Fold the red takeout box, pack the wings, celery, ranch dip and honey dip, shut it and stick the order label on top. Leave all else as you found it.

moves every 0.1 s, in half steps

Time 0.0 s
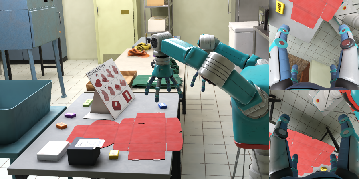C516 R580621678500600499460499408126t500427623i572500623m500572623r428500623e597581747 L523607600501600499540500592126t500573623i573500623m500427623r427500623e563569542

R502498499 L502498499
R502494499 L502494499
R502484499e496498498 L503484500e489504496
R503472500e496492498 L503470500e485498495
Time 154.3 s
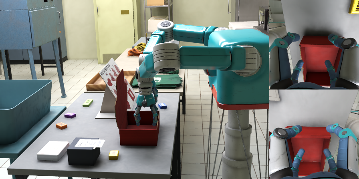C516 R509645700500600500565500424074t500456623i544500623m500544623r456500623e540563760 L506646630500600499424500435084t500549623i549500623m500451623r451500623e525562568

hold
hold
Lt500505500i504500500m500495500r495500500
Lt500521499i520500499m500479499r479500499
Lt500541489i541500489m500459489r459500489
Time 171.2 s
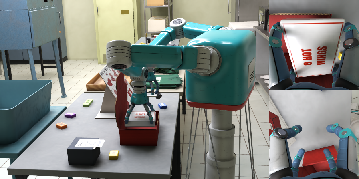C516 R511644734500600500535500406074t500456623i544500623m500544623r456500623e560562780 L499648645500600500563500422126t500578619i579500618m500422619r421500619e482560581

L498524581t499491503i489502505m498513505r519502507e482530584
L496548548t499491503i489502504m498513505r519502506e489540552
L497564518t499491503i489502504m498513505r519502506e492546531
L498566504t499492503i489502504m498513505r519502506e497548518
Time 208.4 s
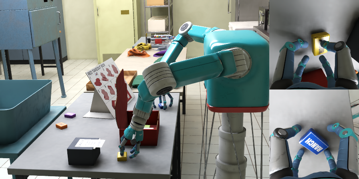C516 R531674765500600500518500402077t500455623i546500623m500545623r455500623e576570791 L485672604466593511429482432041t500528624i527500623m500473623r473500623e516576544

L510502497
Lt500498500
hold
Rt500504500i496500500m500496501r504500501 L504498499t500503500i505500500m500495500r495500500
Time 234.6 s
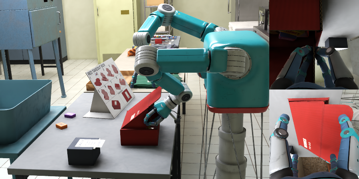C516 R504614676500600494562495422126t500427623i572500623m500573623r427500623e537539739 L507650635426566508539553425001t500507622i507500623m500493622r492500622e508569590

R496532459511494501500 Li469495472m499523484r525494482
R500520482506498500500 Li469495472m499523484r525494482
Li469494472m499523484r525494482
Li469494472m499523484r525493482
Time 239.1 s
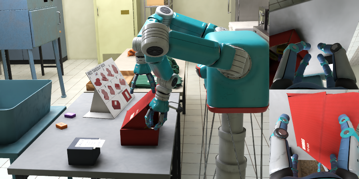C516 R503619670500600500564500424126t500427623i572500623m500573623r428500623e534541731 L513646614472596503538514409026t500520623i520500623m500481624r480500623e514545561

hold
hold
L499496498500504497500i501500500m500499500
L479494497499522490500t500509500i509500500m500491500r491500500e511474501
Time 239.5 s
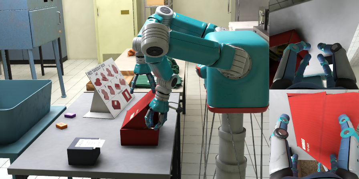C516 R503619670500600500564500424126t500427623i572500623m500573623r428500623e534541731 L513646614473596503538514409026t500520623i520500623m500481624r480500623e514545561

L455490496497542484500t500517500i517500500m500483500r483500500e517458501
L445484500497550481500t500524500i524500500m500476500r476500500
L446486501497550481500t500526500i527500500m500472500r473500500
L444486503498550486500t500527500i529500500m500471500r472500500e499516483
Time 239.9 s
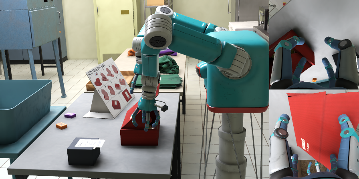C516 R503619670500600500564500424126t500427623i572500623m500573623r428500623e534541731 L502644614488599508506509401072t500544624i542500624m500458624r458500624e517538561

R510506499 L437488509500556487500t500527499i529500499m500471499r471500499e489552465
R523518499 L425490514501564489500t500520499i522500499m500478499r477500499e483572470
R531528500 L416492522502568496500i513500499e479566497
R533534501500498500500m500501499 L412494533505568503500t500505499e478552521
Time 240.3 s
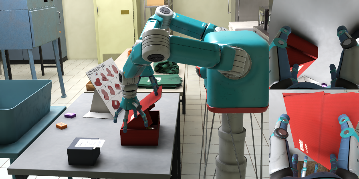C516 R506623670500600500564500423126t500427623i572500623m500572624r428500623e534542732 L486643617500599511463511408126t500571623i571500623m500428623r428500623e514551556

R531536500 L414498544508564506500r499500500
R530536498 L419504553509556508500
R527538498 L430508565510544505500
R526540499e494512490 L444512579510532502500
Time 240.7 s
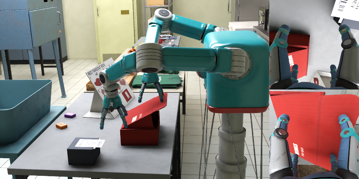C516 R512631670500600500565500424126t500427623i572500623m500572623r428500623e532545731 L468644629503598518428515432126t500573623i573500623m500427623r427500623e509563568

R523540499 L459516588508520501500
R520538499 L470520591507508499500t500499501
R517540499m500501500 L480528588507502496500
R517544499 L485536578506500498500
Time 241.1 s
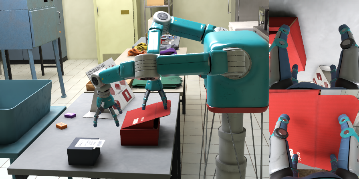C516 R516641670500600500565499424126t500427623i572500623m500573623r428500623e531549729 L461649649507597523422520440126t500573623i573500623m500427623r427500623e508576589

R514544498 L493544553504500499500
R512542498 L503550521
R509532498 L513546502e505522506
R504514499 L520534496
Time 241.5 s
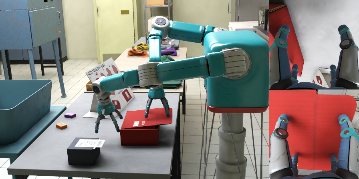C516 R518650669500600500565500424126t500427623i572500623m500573623r428500623e529555727 L461660656509596525422522441126t500572623i573500623m500427623r427500623e511585600

L517520496
hold
Rm500499500 L507500499
Lm500498499
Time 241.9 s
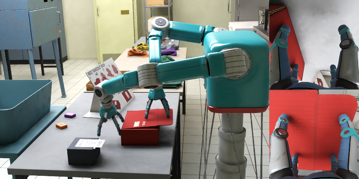C516 R519650669500600500565500424126t500427623i573500623m500574623r428500623e529555727 L463663656508596525423522440126t500572623i572500623m500429624r427500623e510586597

Rm500499501
R503500500501500502500m500499501 Lm500497498
R508512501501498507500e500496487 Li501500499
R513524502502498514500
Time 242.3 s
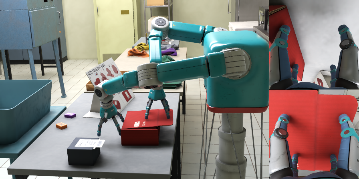C516 R519652670498600500565501424126t500427623i573500623m500573623r428500623e529554726 L463663656508596525423522440126t500572623i572500623m500429623r427500623e510586597

R511526501503498521500 Lm500496499
R507520502501498526500m500498500 Li501500500
R504516502502500530500
R501514502503500531500
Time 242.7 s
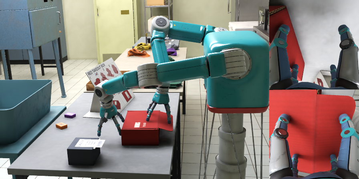C516 R520656670483599501565512425126t500427623i574500623m500573623r427500623e529553721 L463663656508596525423522440126t500572623i573500623m500428624r427500623e510586597

R494512502503500534500i499500501m500498501 Lm500496498
R491510502500500531500
R493506501501500520500i498500501
hold
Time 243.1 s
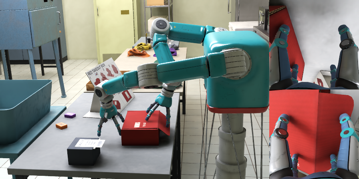C516 R518658670462593503561527425126t500427623i574500623m500573623r427500623e528555716 L463663656508597525423522440126t500572623i573500623m500428624r427500623e510586597

Ri497500501 Lm500495498
hold
R500492503499500498500 Li499500500
R505456503498500486500i496500502
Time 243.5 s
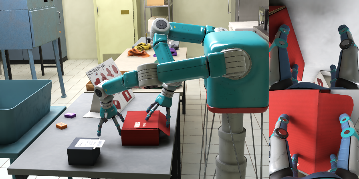C516 R518658670462593503561527425126t500427623i574500622m500573623r427500623e528555717 L463663656508597525423522440126t500572623i573500623m500428624r427500623e510586597

R510418502498500473500 Li500500501
R516398500498500467500m500498501 Li501500500m500495497
R523396496497500466500i501500500m500500501
R536402496497500466500m500501500
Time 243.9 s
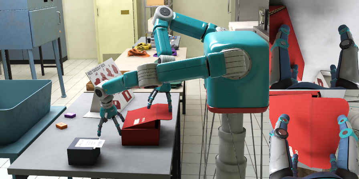C516 R522638670485599501565511425126t500427623i571500624m500572624r428500623e534540725 L464663656508597525423522440126t500572623i573500623m500427623r427500623e510586597

R550414497497500466500e520468536 Lm500495498
R567432495500500469500e515476527
R583446495499500474500e511484517
R593458495499500477500e511484509
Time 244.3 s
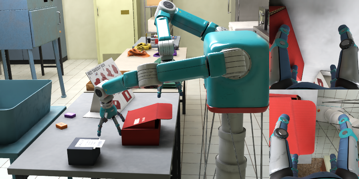C516 R537623669508600500566494425126t500427623i573500624m500573624r428500623e537534732 L464663656508597525423522440126t500572623i573500623m500426622r427500623e510586597

R585468495499500480500e508486503 Lm500497499
R553482497
Lm500498500
hold
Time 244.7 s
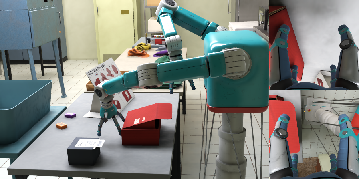C516 R549618668517599499565488425126t500427623i573500624m500573624r428500623e539531732 L464663656508597525423522440126t500572623i573500623m500426623r427500623e510586597

hold
Lm500499499
Lm500499499
hold
R504498499
Lm500499500
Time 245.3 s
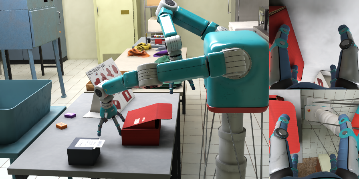C516 R549619668517599499565488425126t500427623i573500624m500573624r428500623e539531732 L464663656508596525423522440126t500572623i573500623m500426623r427500623e510586597

R502498499
Lm500500499
Lm500500499
R513524500502500499500
R529566497500502497500 Lm500500501
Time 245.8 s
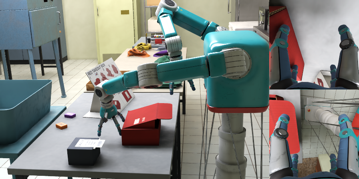C516 R550621668517599499565488425126t500427623i573500624m500573624r428500623e538533731 L464663656508597525423522441126t500572623i573500623m500427622r427500623e510586597

R535590494 Lm500500501
R530592495e474544454 Lm500501501
R516582497e478544461
R497566500e482542476
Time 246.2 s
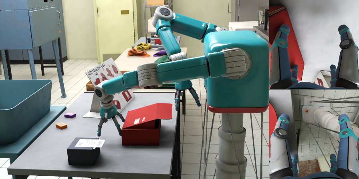C516 R555641667518598499565487425126t500427623i573500624m500573624r428500623e532543722 L464663656508597525423522441126t500572623i573500623m500427623r427500623e510586597

R481544503500500503500
R471522503500500506500
R467510502501500510500
R464510501500500513500
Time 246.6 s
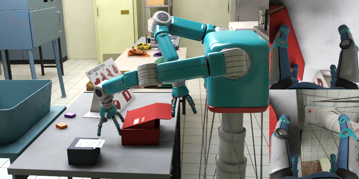C516 R550648668516599499565489424126t500428624i573500624m500573624r428500623e530547721 L463663656508597525423522440126t500572623i573500623m500429624r427500623e510585597

R459512501500500513500 Lm500497498
R454512502500500513500r498500499 Lm500494498
R454512502502500512500r497500498 Lm500493497
R456510501501500510500r496500498e499504496 Lm500492497
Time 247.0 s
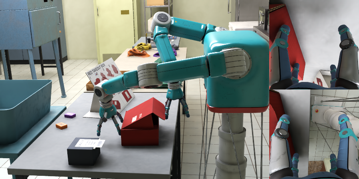C516 R541651668506600500565496424126t500428624i573500624m500573624r430500624e530548720 L463663655508596525423522440126t500572624i572500623m500432625r427500623e510585597

R459508501t500498499r495500498e499506498 Lm500491496
R462506501501500504500r494500498 Lm500490496
R464506501r494500498 Lm500489495
R464502501t500499499r495500498 Lm500489495
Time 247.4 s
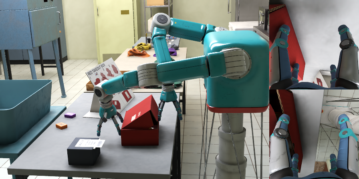C516 R532654669503600500565499424126t500427623i573500624m500573624r428500624e529550720 L463663655508596525423522440126t500572624i573500623m500431625r427500623e510586597

R464500501498500501500r495500498 Lm500489495
R464500501r496500498 Lm500488495
R474498501 Lm500488495
R487496500
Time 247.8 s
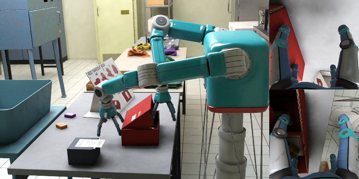C516 R525654669502600500565499424126t500427623i573500624m500573624r426500623e529552722 L463663655508597525423522440126t500572624i573500623m500429624r427500623e510586597

Lm500489495
Rr499500499 Lm500489494
hold
R503496497
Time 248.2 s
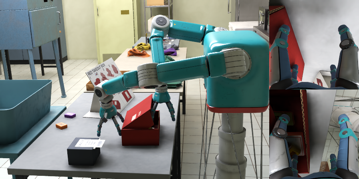C516 R525654669502600500565499424126t500427623i573500624m500573624r426500622e529552722 L463663655507597525423521440126t500572623i573500623m500427623r427500623e510586597

R520492499r499500499
R540488497500498503500
R550482497t500499500e507472484
R553480497r501500500
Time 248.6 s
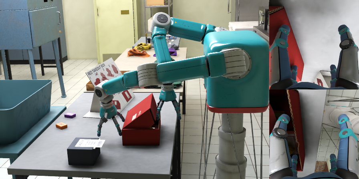C516 R532653669501600500566499425126t500427623i573500624m500573624r425500622e530549720 L463663656508597525423521440126t500572623i573500623m500425622r427500623e510586597

R553474497500500497500r502500501 Lm500494497
R553468497499500493500
R548456498501500492500r501500501 Lm500496498
R540442497499498493500 Lm500497499
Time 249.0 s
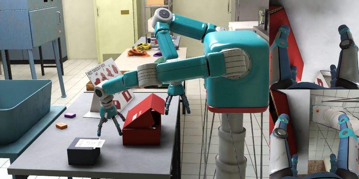C516 R544644668505600500566496425126t500426623i573500624m500573624r427500623e532543720 L463663656508597525423522440126t500572623i573500623m500423621r427500623e510586597

R521422497500498497500t500501501e523448520 Lm500498500
R500408500e529440528 Lm500499500
R470416502501500504500t500501500 Lm500500501
R443436504500500506500 Lm500501500
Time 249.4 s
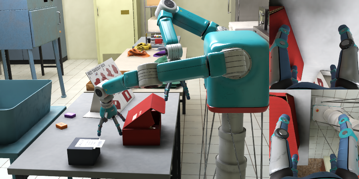C516 R541627668504600500566497425126t500428623i573500624m500573624r427500623e537532726 L464663656508597525423522440126t500572623i573500623m500424622r427500623e510585597

R420464505501500507500
R405488505501500507500e495514512 Lm500501500
R400500506501500507500e490522503 Lm500502501
R405502505501500510500e489524499
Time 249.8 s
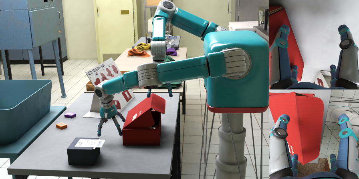C516 R520624670499600500566501425126t500427623i573500624m500573624r427500623e537534730 L464663656508596525423522441126t500572623i573500623m500425623r427500623e510586597

R440500504e492516497 Lm500502501
hold
Lm500501500
R503498500
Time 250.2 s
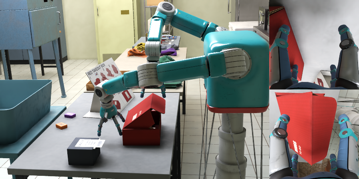C516 R515624670497600500566502425126t500427623i573500624m500573624r427500623e536536730 L464663656508597525423522441126t500572623i573500623m500427623r427500623e510586597

R500500500
R490520501499502496500
R482542500499502490500
R477548501499500490500
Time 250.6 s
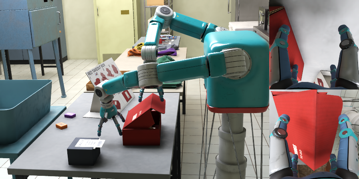C516 R511631670501600500565499424126t500427623i573500624m500573624r427500623e534541730 L464663656508597525423522441126t500572623i573500623m500427623r427500623e510586597

R477544501500500494500
R482536500500500497500
R484530500
R480528501e492520488
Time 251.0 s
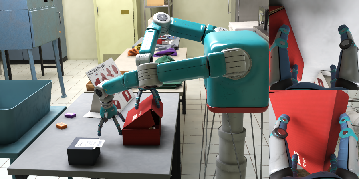C516 R508638670504600500566497425126t500427623i574500623m500573623r427500623e530549728 L464663656508597525423522441126t500572623i573500623m500427623r427500623e510586597

R480526501i498500500m500499500
R490526501
R497528500500502503500
R504530499499500508500i497500501
